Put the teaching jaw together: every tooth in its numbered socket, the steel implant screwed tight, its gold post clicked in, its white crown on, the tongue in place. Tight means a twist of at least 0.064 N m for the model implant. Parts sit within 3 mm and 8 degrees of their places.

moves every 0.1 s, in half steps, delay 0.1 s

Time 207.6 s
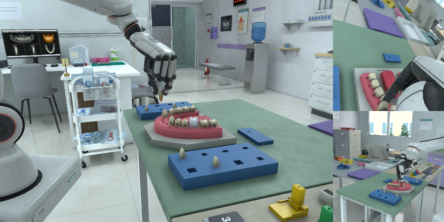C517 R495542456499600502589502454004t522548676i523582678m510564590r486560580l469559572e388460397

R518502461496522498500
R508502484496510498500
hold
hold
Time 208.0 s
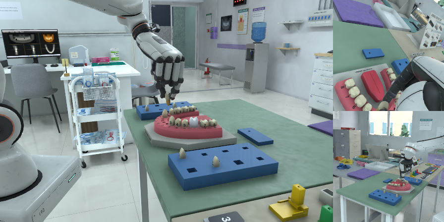C517 R500543447500600501578501438004t522548676i523582678m510564590r486560580l469559572e391460399

hold
R498520497500504500500
R498540497502508499500
R498544497
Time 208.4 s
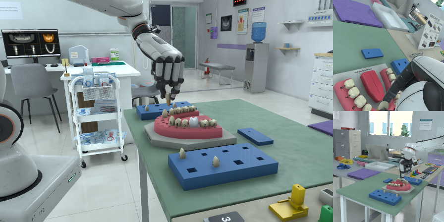C517 R500544447500600500577500437004t522548676i523582678m510564590r486560580l469559572e392460400

R498532497500504500500
R498526497
R499524498
R499524498
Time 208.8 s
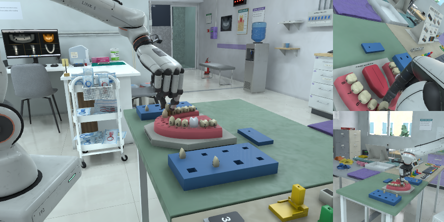C517 R500552447500600500575500434004t522548676i523582678m510564590r486560580l469559572e394460402

R499522498
R499514498
hold
Rt504517495m500500499r499501499
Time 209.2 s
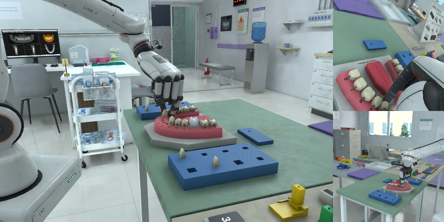C517 R500557447500600500575500434004t521548676i523582678m510564590r486560580l469559572e395461403

hold
Rt503513497i502487496r500501500
Rt501504499i501495499m500500501r501500500
Rt500499500i500501500
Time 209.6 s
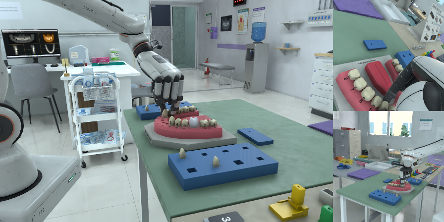C517 R500557447500600500575500434004t522548676i523583678m510564589r486561580l469560572e395461403

Rt500499500
Rt500498500i500501500
Rt500497500i500502500
Rt500493500i499507499m500499502r499499502l500499502
Rt500486500i498514499m500500503r499498506l500500504
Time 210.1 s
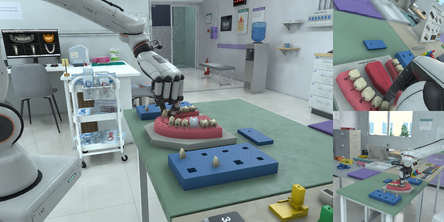C517 R500557447500600500575500434007t521547676i523585679m510564590r487560580l469560572e395461403

Rt500483501m499499505l500499505
Rt500493500m499496507r500498509l502495506
Rt500500501m500497507l501496505
Rt500503500m500500504r500499506l501499505
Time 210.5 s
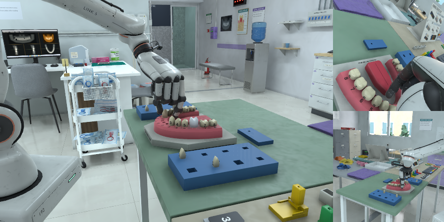C517 R500557447500600500575500434028t521531676i521599678m509562596r486558587l469557578e395461403

R499494498m500500503l500501504
R499474498m500500503r500500502l501500502
R499454498m500500503l501500501
R500448497m500501503
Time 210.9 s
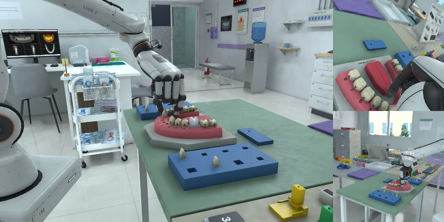C517 R500555447500600500575500434025t521534676i521600678m509560601r486557593l470555584e395461402

R500456497
R499474498m499501502
Rm499501502
hold
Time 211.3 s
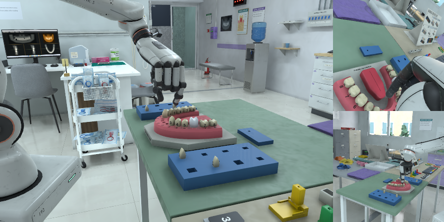C517 R500546447500600500575500434025t521534676i521600678m509561604r486557593l470555584e393460401

Ri500499500m500501501
hold
Rt500495501i500506502
Rt499480503i499522503
Rt500466502i500533501
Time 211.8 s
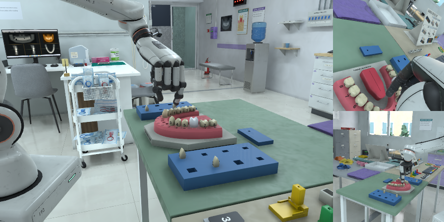C517 R500546447500600500575500434031t521531677i521605679m509562605r486557593l470555584e393460401

Rt501463498i501538496
Rt501473496i501525495
Rt500484497
hold
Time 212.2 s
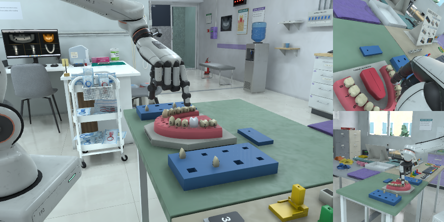C517 R500546447500600500575500434094t522489676i522647676m509562605r486557593l470555584e393460401

Ri500501500
hold
R497500502502496499500t500506501i500489502
R484504522500478500500t500512501i500483502
R468510547500456500500t500515501i500484501
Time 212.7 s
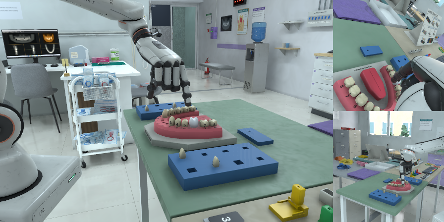C517 R500546448501600501576500435096t521487676i522645677m509562605r486557593l470555584e393460400

R451516577500432500500t500512500i500487500
R438520596500414500500t500512500i500487500
R433524606502406499500t500512500i500487500
R437528602503410500500t500512500i500487496
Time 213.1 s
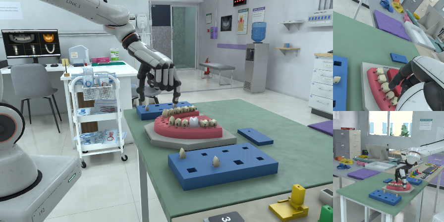C517 R490550463500600499597500477067t521504677i522623678m509562605r486557593l470555584e386460395

R454542574504434502500t500511500i500488488
R474552541506462501500t500509497i501488480
R487536515506482501500t500509492i502489484
R495512504t501510484i502490492
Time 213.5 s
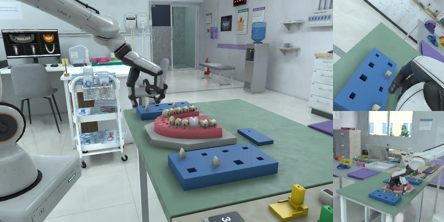C517 R480559480501600498597500526043t522519676i522604664m509562605r486557593l470555584e385461393

Rt501507485i502490498
Rt501505489i501495500
Rt501508493i500497500
Rt501511496
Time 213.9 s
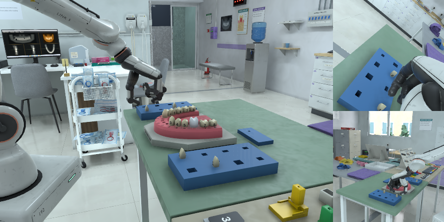C517 R480560480500600500596500529026t523530658i525593656m509562605r486557593l470555584e385461393

Rt501509498
Rt499496501i500498499
Rt500499499i501494498m500500497r500501498l500500498
Rt501503499i500499500m500500501r500500501l500500501
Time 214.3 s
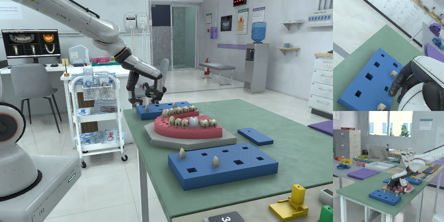C517 R480560480500600500596500529017t524539655i524592656m509562605r486557593l470555584e385461393

Ri500498500m500500501r499500500l500500501
Rt501507498i501496498m500500497r500501497l500501498
Rt500501500i500501500m500500501r500500501l501500500
Rm500500502r500500501l501500501
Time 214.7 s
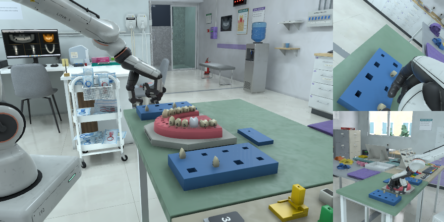C517 R480560480500600500596500529011t525543654i525588655m509562604r486557592l470556584e385461393

hold
hold
hold
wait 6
R499508498t500506500i500496500
